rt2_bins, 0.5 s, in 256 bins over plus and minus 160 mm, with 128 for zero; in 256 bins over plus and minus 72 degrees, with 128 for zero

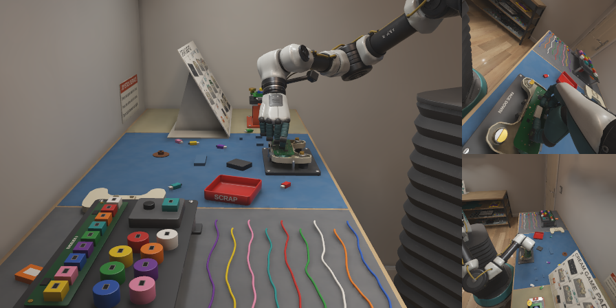R 387 -327 39, -3 1 -100, 52 85 0, 16, tips 17 25 106, 17 69 108, 6 43 70, -10 40 63, -22 40 55. Base. Camera 1012 551 372, -45 -84 -31, -88 48 0

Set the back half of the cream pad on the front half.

0 128 128 137 128 128 128 212 128 128 128 128 128 128 128 128 129 128 128 128 128 127 128 128 128 128
